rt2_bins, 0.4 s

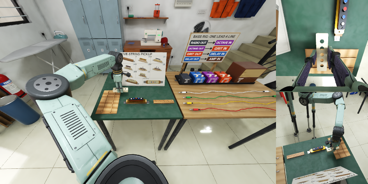R 802 36 84, 1 1 -100, -99 14 -1, 30. Base. Camera 238 -13 548, 73 -12 -67, -16 -99 0

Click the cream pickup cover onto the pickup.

0 86 70 127 128 128 128 255 128 128 128
